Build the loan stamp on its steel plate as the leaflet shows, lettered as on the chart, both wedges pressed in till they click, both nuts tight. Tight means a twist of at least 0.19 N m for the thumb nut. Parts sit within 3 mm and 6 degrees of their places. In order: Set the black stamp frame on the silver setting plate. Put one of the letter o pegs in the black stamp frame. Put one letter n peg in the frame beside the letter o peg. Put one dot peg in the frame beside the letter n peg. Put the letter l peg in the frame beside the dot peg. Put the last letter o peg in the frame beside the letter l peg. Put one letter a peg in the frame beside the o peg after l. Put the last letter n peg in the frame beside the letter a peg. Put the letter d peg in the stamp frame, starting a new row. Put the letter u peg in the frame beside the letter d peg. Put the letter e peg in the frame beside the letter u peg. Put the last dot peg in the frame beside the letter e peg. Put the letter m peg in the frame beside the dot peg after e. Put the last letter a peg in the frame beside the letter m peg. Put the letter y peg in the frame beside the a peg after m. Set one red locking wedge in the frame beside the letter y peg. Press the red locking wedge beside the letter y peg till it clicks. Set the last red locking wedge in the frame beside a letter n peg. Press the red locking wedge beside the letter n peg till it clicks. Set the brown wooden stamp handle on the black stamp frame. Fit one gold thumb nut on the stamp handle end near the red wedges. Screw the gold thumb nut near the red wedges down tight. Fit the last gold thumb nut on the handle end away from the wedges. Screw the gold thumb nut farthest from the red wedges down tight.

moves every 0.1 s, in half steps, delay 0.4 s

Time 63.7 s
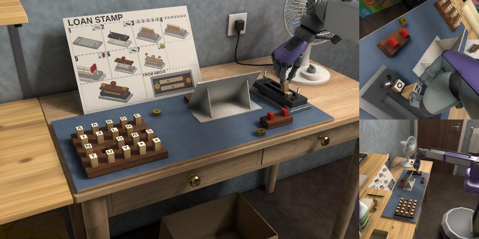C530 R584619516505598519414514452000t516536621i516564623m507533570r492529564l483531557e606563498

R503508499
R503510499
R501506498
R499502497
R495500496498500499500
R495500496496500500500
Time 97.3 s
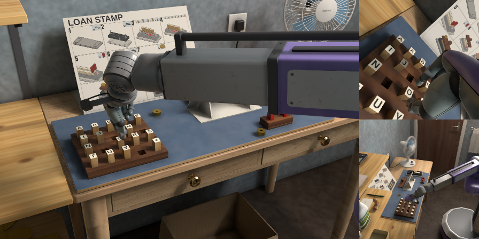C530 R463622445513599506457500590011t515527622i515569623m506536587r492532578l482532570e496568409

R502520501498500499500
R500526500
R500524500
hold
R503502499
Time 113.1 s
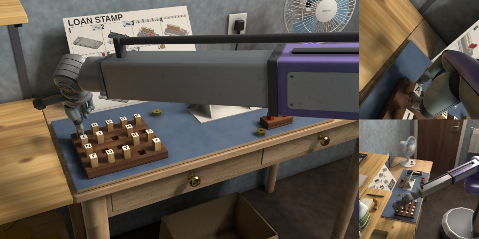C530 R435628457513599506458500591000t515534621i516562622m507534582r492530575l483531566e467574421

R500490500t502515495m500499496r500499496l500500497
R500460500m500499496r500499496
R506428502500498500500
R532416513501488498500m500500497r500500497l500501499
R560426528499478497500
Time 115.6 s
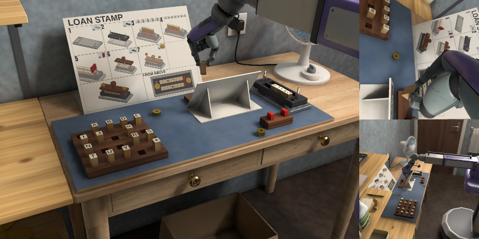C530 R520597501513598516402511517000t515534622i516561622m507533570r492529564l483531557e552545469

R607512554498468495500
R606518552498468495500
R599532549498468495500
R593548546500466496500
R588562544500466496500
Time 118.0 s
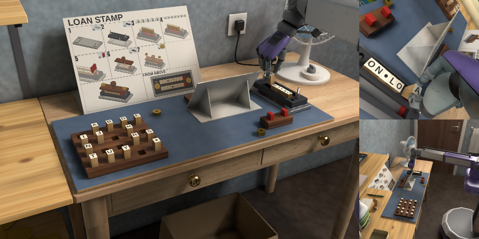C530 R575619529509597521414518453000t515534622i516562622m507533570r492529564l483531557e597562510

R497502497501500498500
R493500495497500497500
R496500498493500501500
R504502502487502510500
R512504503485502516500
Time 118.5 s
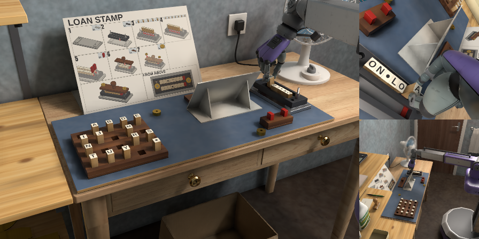C530 R575621529511597522413520455000t516535621i516563622m507533570r492529564l483531557e596564509

R512508503485500516500
R511508500490500513500
R509508499494500510500
R505508498497500507500
R503512499498500504500
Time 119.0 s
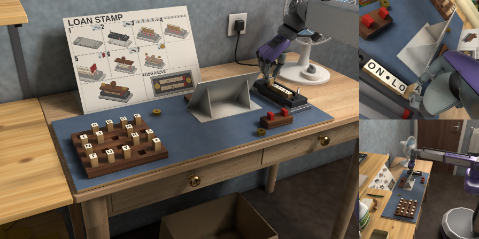C530 R575622529505599514412511454000t516535621i516563622m507533570r492529564l483531557e598566513

R503512499t501513496i501486497
R502510496
hold
R501500498
Rt503515494i502489497
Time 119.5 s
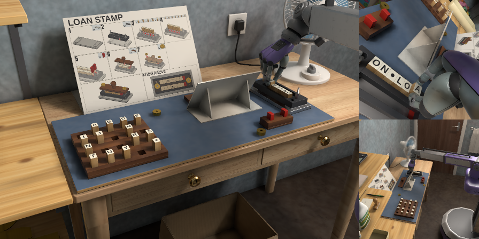C530 R576625529499600509412503453000t516535621i516563622m507533570r492529564l483531557e603570516

hold
hold
Rt501509497i501492498r500500499
Rt500502500i500498500r500500499
Rt500499500i500499500r499500500l499500500
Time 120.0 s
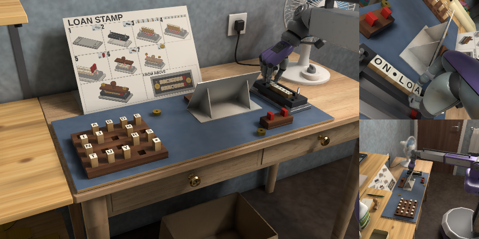C530 R576626529499600509412503453000t515535622i516563622m507533570r492529564l483531557e603572516

Rt500499500i499500500r499500500l499500500
Rt500499500r500500499l501500500
Rt500499500i500501500r501500500l501500500
Rt500496500i500504501
Rt500494499i499505500m500501507r500500503l500501504
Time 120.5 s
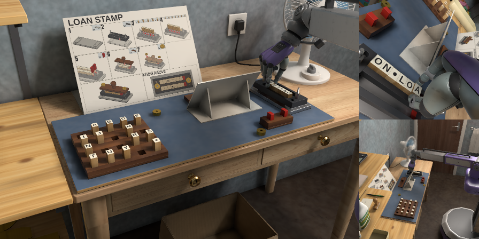C530 R576626529499600509412503453000t515533622i516564622m507533570r491529564l482531556e603571516

Rt500495500i499504500m500501506l500500506
Ri500501500m500502511r499501509l500500509
Rm500502506l501499508
R501496498m499503505r500501504l500501507
R501492498m499501503r500501503l500501506
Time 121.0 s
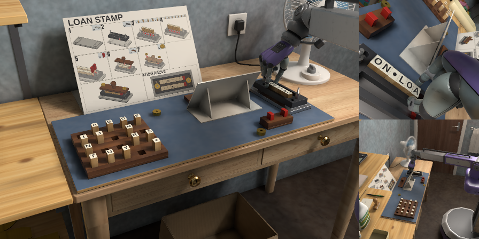C530 R576626529499600509412503453007t515528622i515568623m507533573r492529566l482532558e603571516

R501484498m500501503r500501503l500502504
R498468495500504500500
R483436484500512500500m500501502r500501501
R464410472502520501500m500500503l500500501
R447404461504528500500
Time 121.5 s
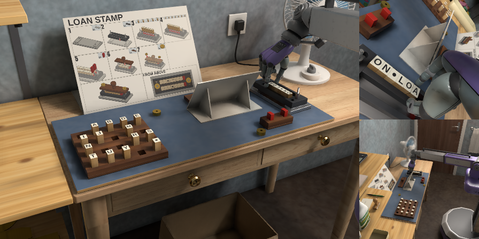C530 R576626529499600509412503453011t515526622i515568623m506536583r492530576l482532569e603571516

R434418450504530500500
R423442441503532499500
R410462433502532501500
R405480431504532502500
R403490430504532502500
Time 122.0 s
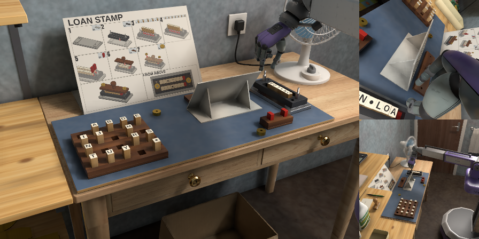C530 R568608523501599511405504468011t515526622i515568623m506536586r492531578l481532570e598557507

R403494430504532502500
R404496429504532502500
R404498429504532500500
R404500429504532500500
R405500431504532502500
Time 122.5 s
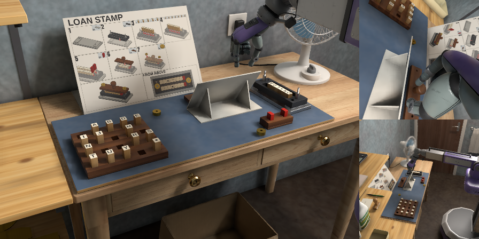C530 R546601507505599513400505495011t515526622i515568623m507536587r492531578l481532571e581549484

R404504429504532502500
R406510429504532502500
R405516431506532500500
R405518431504532500500
R405520431504530502500
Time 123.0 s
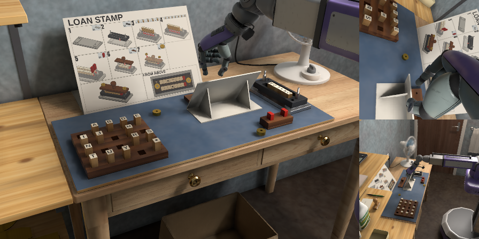C530 R519602488509599514404506526011t515526622i515568623m507536587r492531578l481532571e556550457

R405520431504532502500
R407520432504532502500
R405518431504532502500
R407520432504532502500
R407520432504532500500
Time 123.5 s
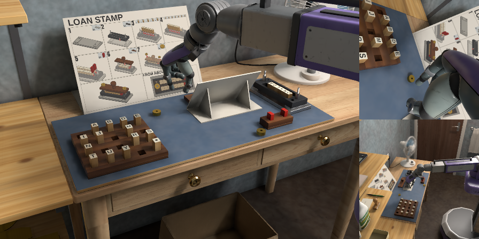C530 R497606473513598514413505549011t515526622i515568623m507536587r492531578l481532571e537553440

R407520432504532500500
R407520432504532502500
R406520434502532501500
R406520434502532501500
R410524435503530499500
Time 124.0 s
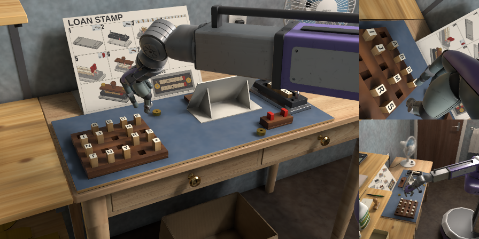C530 R473612456518597514430503571011t515526622i515568623m507536587r492531578l481532571e511558422

R425534446504526500500
R447536461502520501500
R471522480
R492506493500504500500
hold
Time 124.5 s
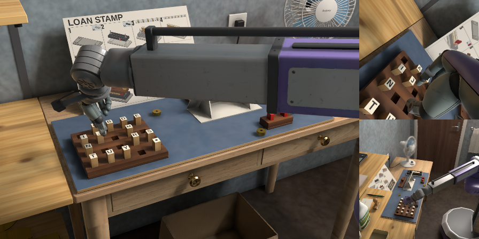C530 R448619439522597511453500588011t515526622i515568623m507536587r492531578l481532571e478566403

hold
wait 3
R504498502
hold
hold
R502498501
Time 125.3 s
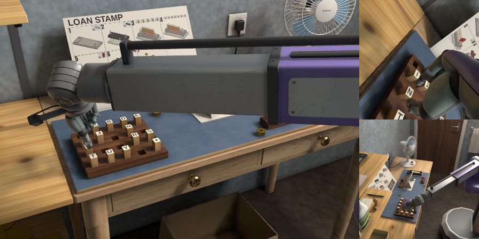C530 R445622436522597510458500591011t515526622i515568623m507536587r492531578l481532571e473569400

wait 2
R502506501
R502516501500498500500
R504524502
R504526502499498502500
R504520502
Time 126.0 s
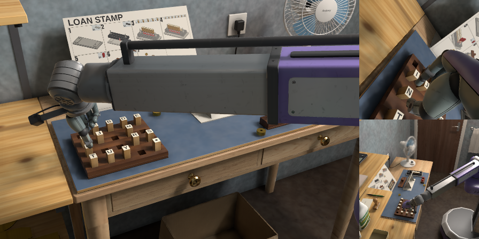C530 R445622436522597510458500591011t515526622i515568623m507536587r492531578l481532571e473569400

hold
hold
hold
Rt500503500i500499500
Rt500506500i500496500
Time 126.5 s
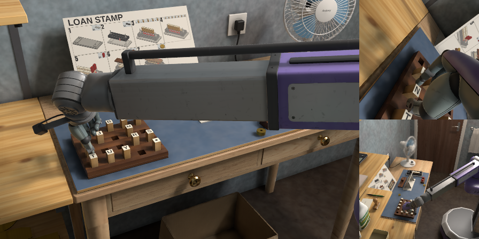C530 R445628437522597510457500590011t515526622i515568623m507536587r492531578l481532571e474574401

hold
Rt500505500i500496500
Rt500505500i501496499
Rt500505500i501495499
Rt500502499i500498500
Rt501507497i501493499m500499498r500499498l501500499
Rt502512495i502488497m500498496r500499496l502499496
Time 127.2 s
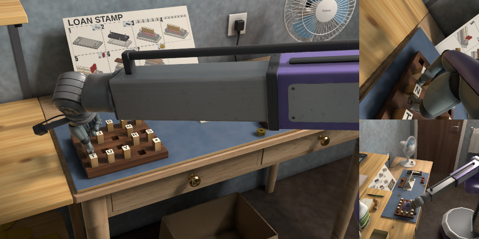C530 R445628437521597510457500590003t515532622i515564622m507536587r492531578l481532571e474574401

Rt502513495i502486497m500498496
Rt502513495i502486496m500498496r500499496l502499496
Rm500498496r500499496l502499496
Rm500499496r500499496l501499496
Rm500499496r500499496l501499496
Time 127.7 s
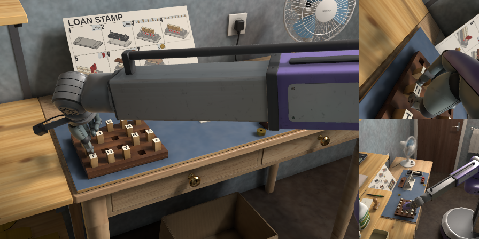C530 R445628437521597510457500590000t515534622i516562622m507535584r492531576l482532568e474574401

Rm500499496r500499496l501500497
R501496498m500499496r500499496l501500497
R501470498m500499496r500499496
R502436501
R522418515501492498500m500500497r500500496l500501499
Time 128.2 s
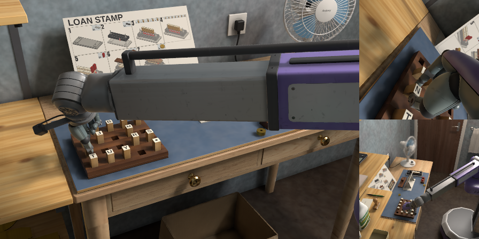C530 R445628437521597510457500590000t515534622i516562622m507533578r492529571l484530561e474574401

R549420535499480497500
R574440552499470497500
R588458564499466497500m500501498r499500497l500500499
R595470569500466496500
R596474571500468496500
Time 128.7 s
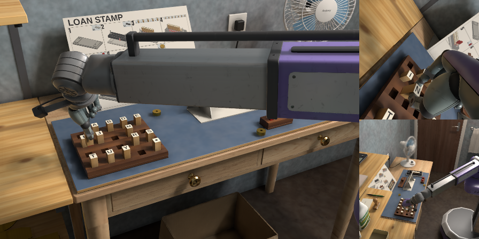C530 R447616438522597511454500589000t515534622i516562622m507532573r492528566l484530558e475566401

R597476570500468496500
R597474570499468497500
R597472570499468497500
R594472571500468496500
R594474571500468496500
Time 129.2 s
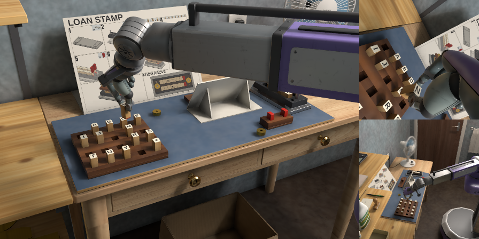C530 R469607455521596516431503572000t515534622i516562622m507533571r492528564l483530556e500556416

R597474570500468496500
R599474570498468495500
R597474570498468495500
R596478571500466496500
R597482570500466496500
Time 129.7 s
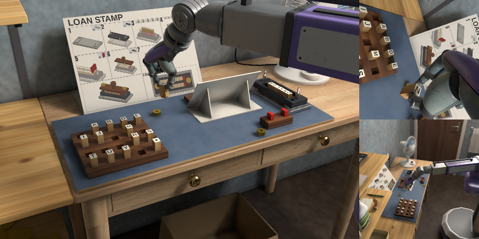C530 R492601472519596521413506550000t515534622i516562622m507533570r492528564l483530556e526550433

R598490572500468496500
R598496572500468496500
R600498573498468495500
R601498571498466495500
R600502573500466496500
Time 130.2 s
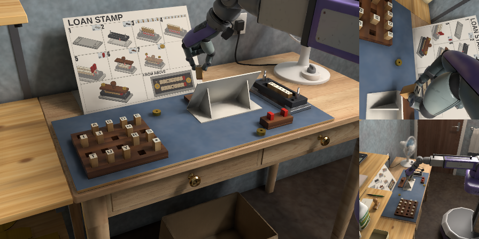C530 R516596490515596525403509523000t515534622i516562622m507533570r492528564l483530556e549545452

R598508572499468497500
R595518569498468495500
R593530568498468495500
R590542565500468496500
R588552564500468496500
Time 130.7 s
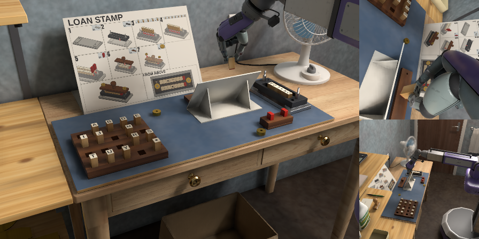C530 R543597510510595528401513492000t515534622i516562622m507533570r492528564l483530556e574545479

R584558560500468496500
R582562559498468495500
R562560544500474496500
R535552525499484497500
R514536508
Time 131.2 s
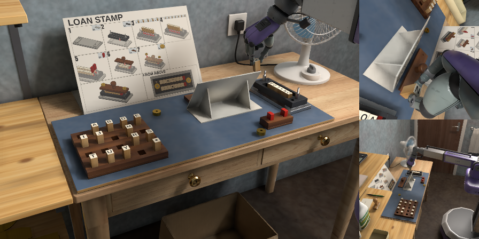C530 R563606525506596529407516467000t515534622i516562622m507533570r492528564l483530556e588551496

R506514502501498498500
hold
hold
hold
hold
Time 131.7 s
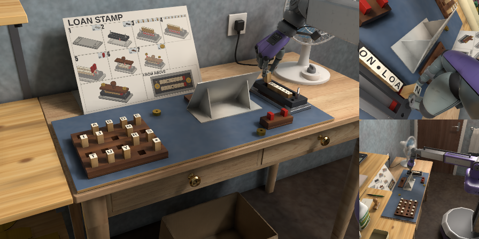C530 R573619533503596529414517452000t515534622i516562622m507533570r492528564l483530556e598563510

R500498496
hold
hold
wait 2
R503502499498500504500
R503508497498502506500
